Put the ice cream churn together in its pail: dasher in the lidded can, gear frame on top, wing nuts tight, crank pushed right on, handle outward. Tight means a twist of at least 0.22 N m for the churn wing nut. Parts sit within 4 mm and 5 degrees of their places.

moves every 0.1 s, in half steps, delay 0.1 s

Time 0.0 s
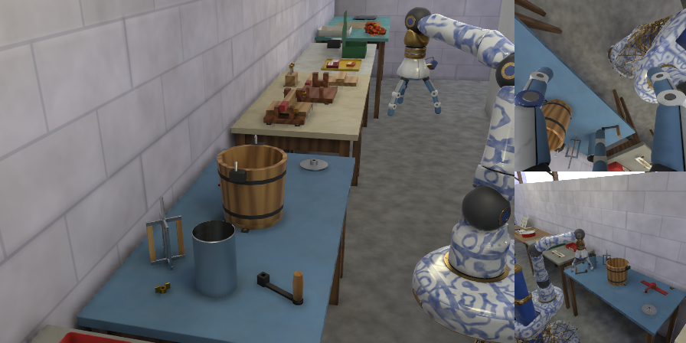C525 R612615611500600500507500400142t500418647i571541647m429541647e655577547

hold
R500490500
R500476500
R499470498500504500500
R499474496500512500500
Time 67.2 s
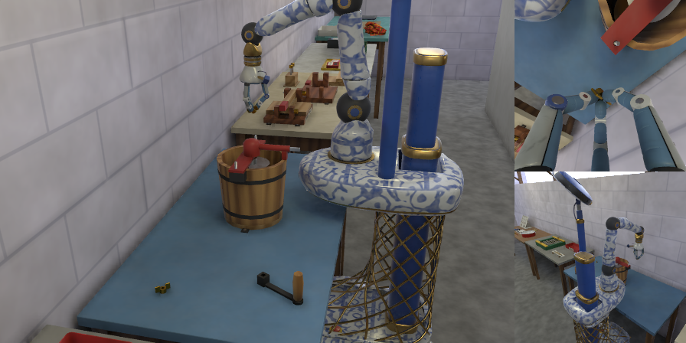C525 R495631672499600500400499500007t500488643i512506645m493505643e569542650

R504548423499492498500
R502560452
R499552477
R500534494
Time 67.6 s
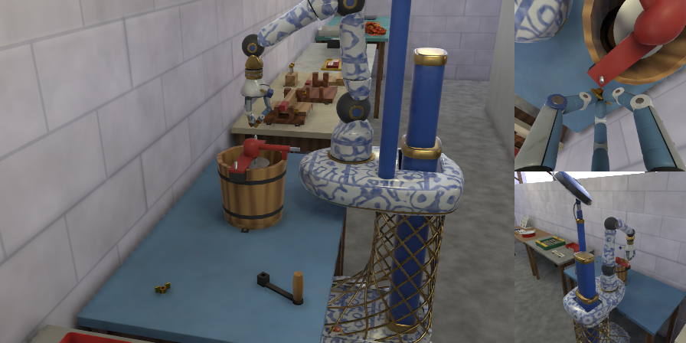C525 R496638656501600500400501494007t500488643i512506645m493505643e569542648

R500514500
hold
R500500500
hold
R501500502498498501500
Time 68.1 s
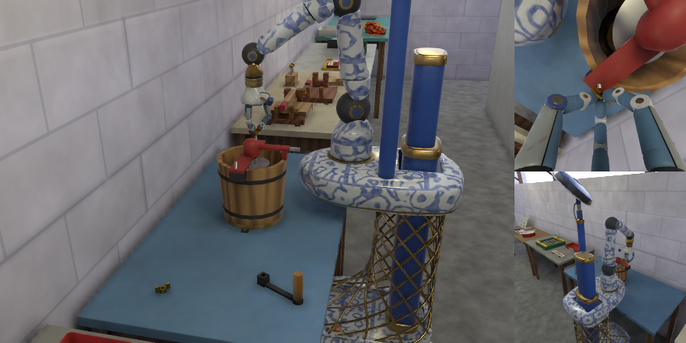C525 R496645654501600500400501494007t500488643i512506645m493505643e566542648

R501498502496486506500
R503496501494472511500
R503496501490458517500
R503496503487448520500
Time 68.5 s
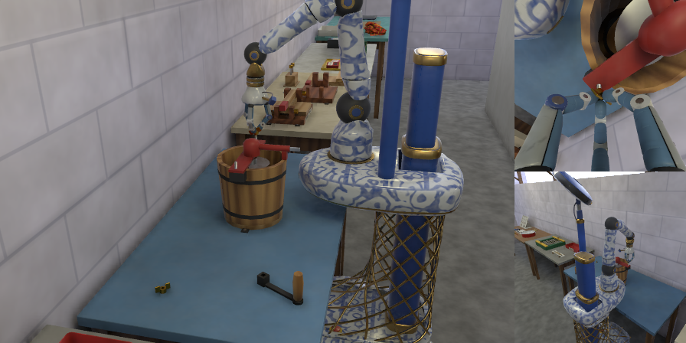C525 R496645655498600498401498487007t500488643i512506645m493505643e569542648

R502496506483442522500
R500498506478438522500
R499498509475436519500
R499500509474436515500
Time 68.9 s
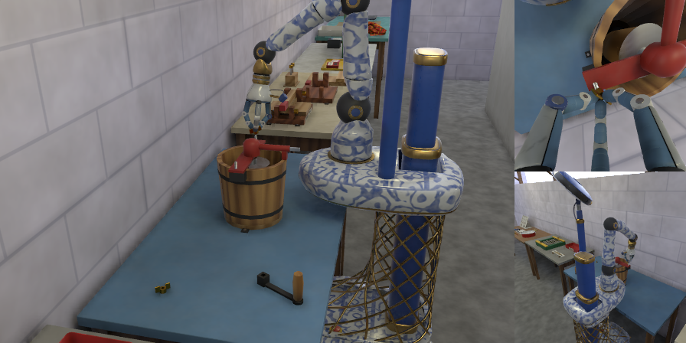C525 R496644655485597480418476448007t500488643i512506645m493505643e573541649

R499500507477444512500
R498502505480454508500
R499502503484466504500
R498500501490476502500
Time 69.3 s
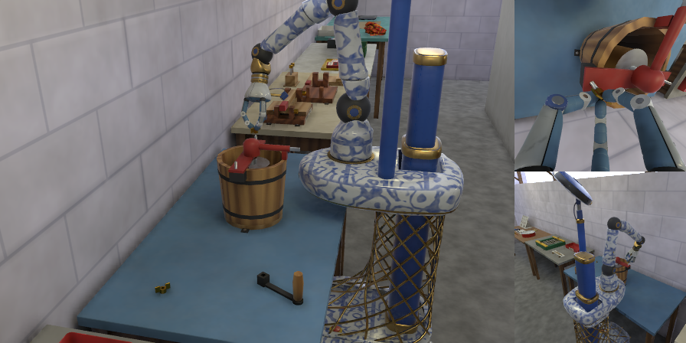C525 R495643656489590458448458426006t500488643i512506645m493505643e564542652

R499500503496486501500
R500500500498496501500
hold
hold
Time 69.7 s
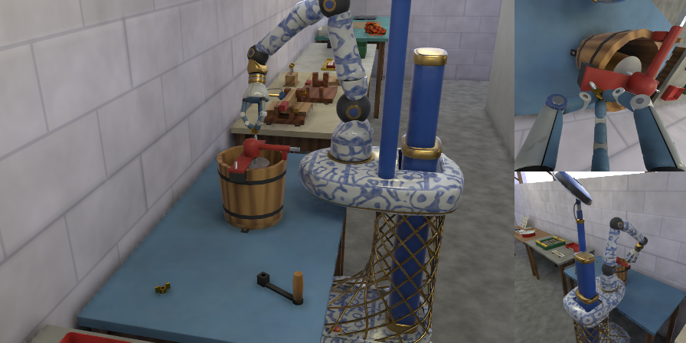C525 R495644656493588452457454422006t500488643i512506645m493505643e559543653

R500500500
R500504500
R500508500
R500510500
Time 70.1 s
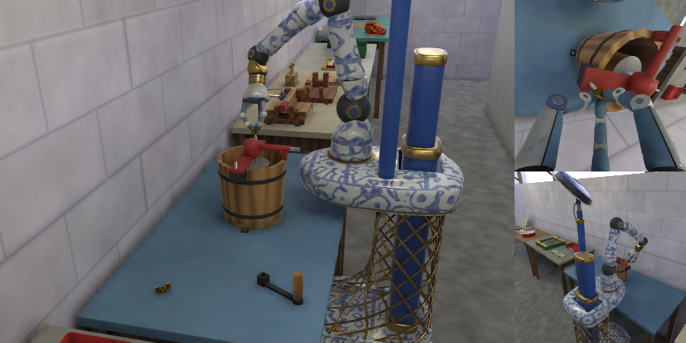C525 R495644656493587452457454423006t500488643i512506645m493505643e559543653

R500510500
R500510500
R500510500
R502510499
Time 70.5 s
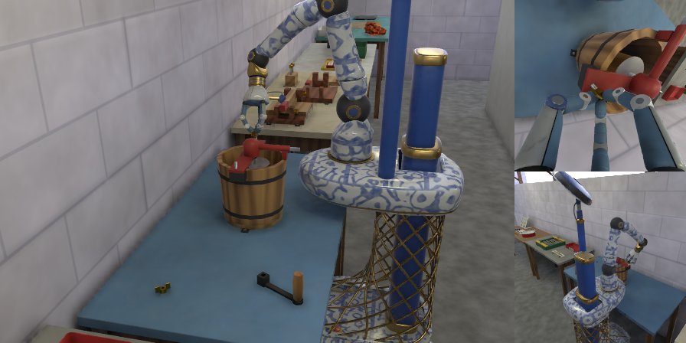C525 R495646656493587452457454423006t500488643i512506645m493505643e558544653

R502510499
R500510500
R500508500
R500504500
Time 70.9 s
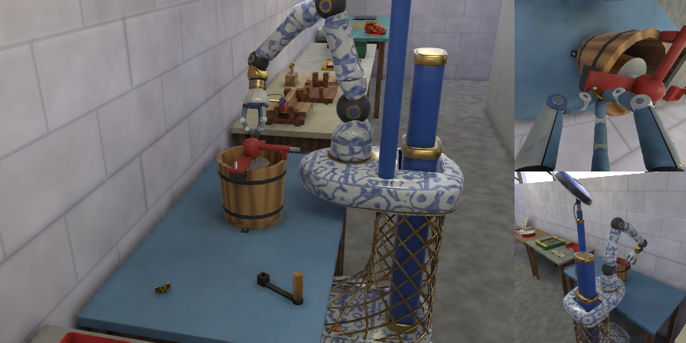C525 R495649656493587452457454423006t500488643i512506645m493505643e556544654

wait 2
R500500500t500506497i486493491m509494494
Rt500500499i493497495m502498497
Rt500489502i506504500m490505502
Rt500481504i515509502m481511504
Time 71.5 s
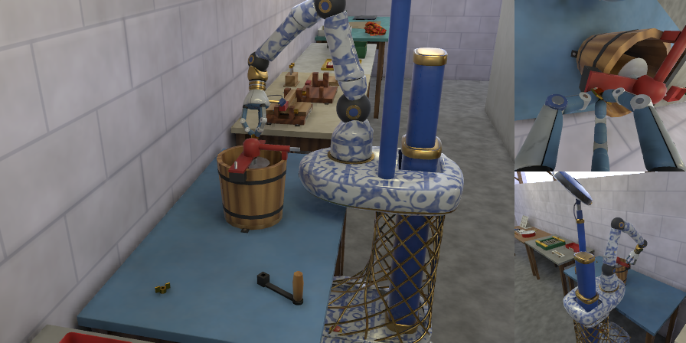C525 R495649656493588452457454423007t500488643i512506645m493505642e556544654

Rt500482503i517510503m480511505
Ri512507502m487507503
Rt500496501
Rt500499500i501501500
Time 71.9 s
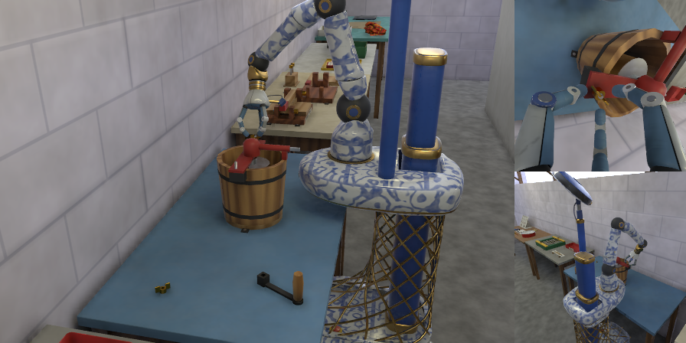C525 R495649656493588452457454423045t500468646i526515647m474515647e556544654

R500500500504500499500t500501500
R501502497516498498500
R503502492532498494500
R504504488545500493500
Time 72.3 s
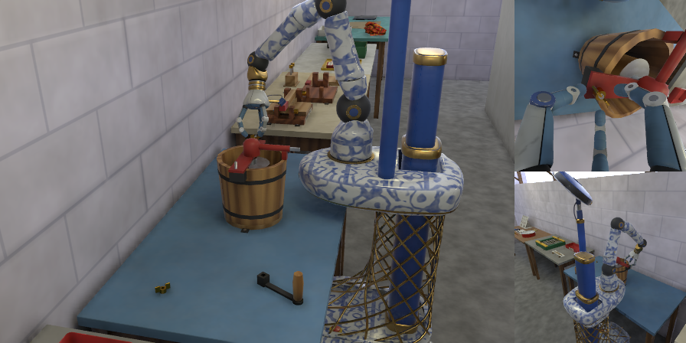C525 R495650656494590457457458420048t500468647i528516647m473516647e557544653

R502504488551500493500
R500502489547500494500
R500500494539500495500
R499500498523502497500
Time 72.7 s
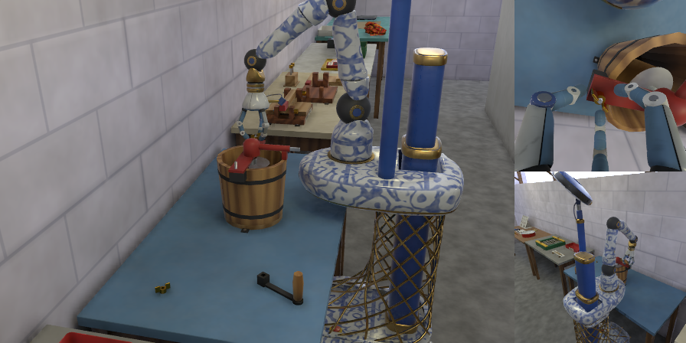C525 R496651654500599489455490411047t500468647i528516647m473515647e563542648

hold
R500500500502500499500
hold
hold
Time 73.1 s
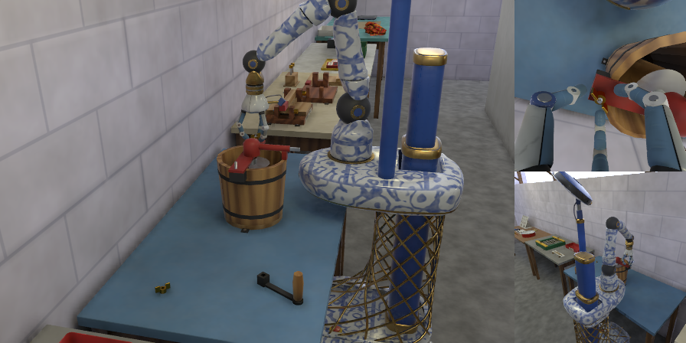C525 R496651654501600500455500411047t500468647i528516647m473515647e563542647

R483498494498500501500
R474496484498498501500
R507498475500486500500
R545500467500474500500
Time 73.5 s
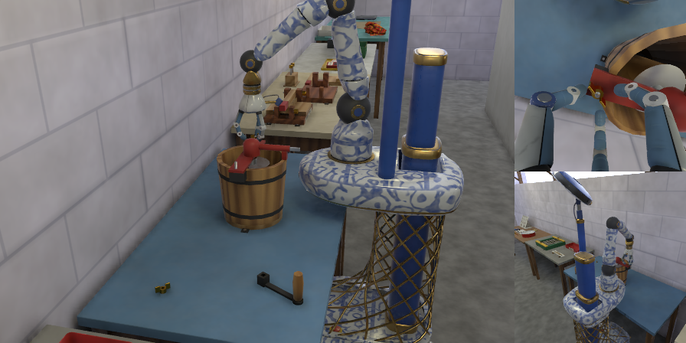C525 R494651653501600499455500411047t500468647i528516647m473515647e561543647

R540498454500470500500
R508500445500470500500
R474502457500472500500
R455502479497476499500
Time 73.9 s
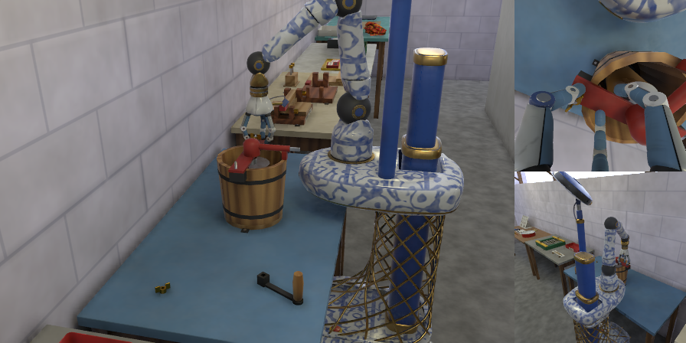C525 R500650645501600500472500404049t500466647i528516647m473516647e567542646

R452500510497486499500t500503499
R458500536
R484500552
R513500553
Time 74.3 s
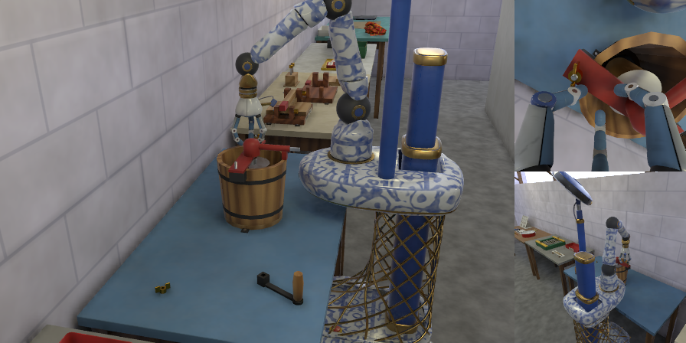C525 R491651643502600499486499401046t500470646i528516647m473516647e558543645

R539500538t500497501
R553502515
R552500484t500497501
R537500459t500497501
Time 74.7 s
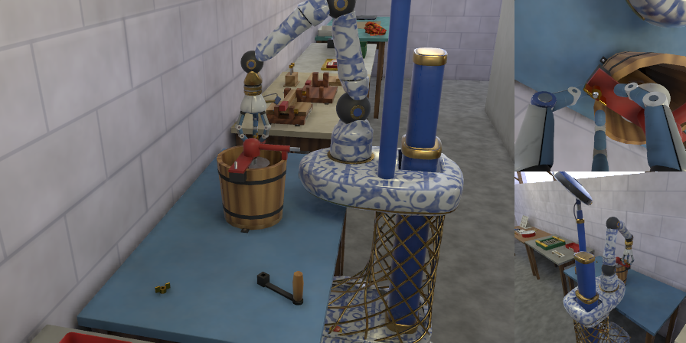C525 R495651652501600499486499401046t500470646i528516647m473516647e564542647

R509500447t500499500
R480500450500500500500
R457500468t500503499
R445500492t500504499
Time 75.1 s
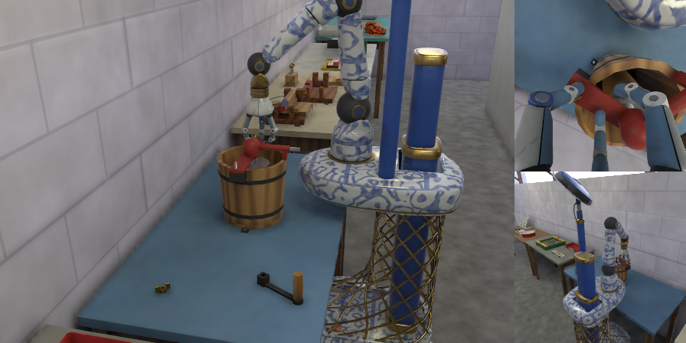C525 R499651643501600499486500401050t500464647i528516647m473516647e566542646

R451500522t500505499
R467500546
R498500555
R526502550
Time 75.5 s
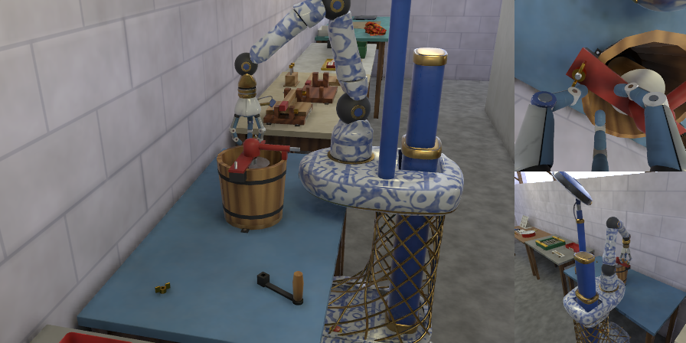C525 R490651645501600499486499401046t500471646i528516647m473516647e558543646

R547500526t500497501
R556500499
R546500471t500497501
R526500453t500498500
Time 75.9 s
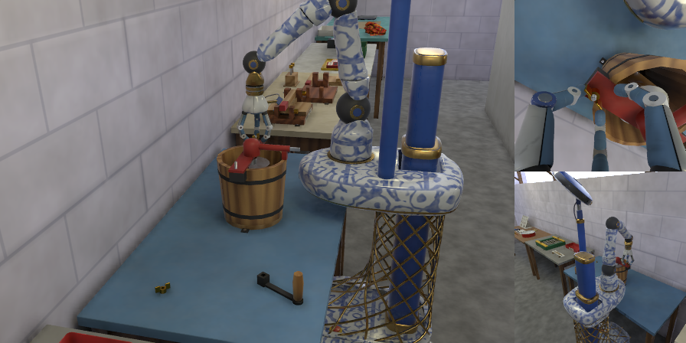C525 R498651651500600499486499401047t500469647i528516647m473516647e565542647

R494500448
R467500455t500502499
R451500479
R445500507t500505499
